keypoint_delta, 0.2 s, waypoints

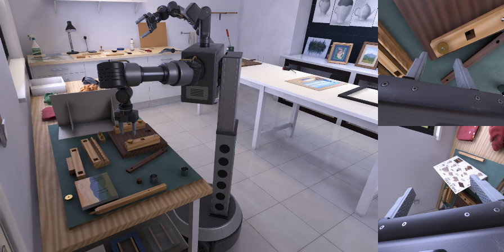R -333 146 1809, -73 50 -46, 16 78 61, 110. L -308 594 1152, 0 100 0, 99 0 -13, 54. Base. Camera 736, 1 43 90, 100 -1 0

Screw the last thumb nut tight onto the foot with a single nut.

R500500499 L490504479499499523500499478 B500500500
